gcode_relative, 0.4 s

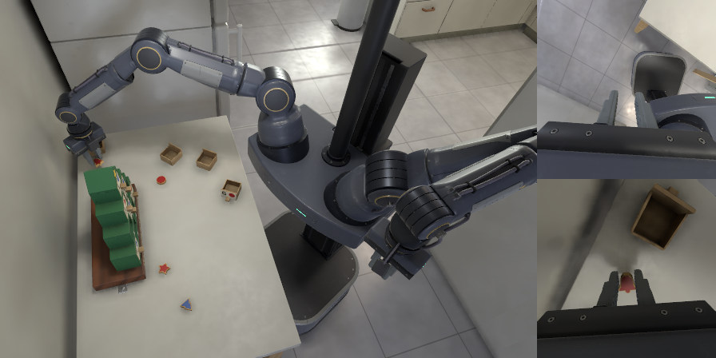R 509 -567 44, 0 0 -100, -98 -19 0, 23. L 236 322 295, 0 0 -100, 0 -100 0, 25. Base. Camera 661 361 1012, -45 -41 -80, -73 68 7

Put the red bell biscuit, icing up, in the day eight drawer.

T1 G91 G1 X-34.1 Y21.2 Z30.8 A-0.1 B-0.1 C15.9 S20.9
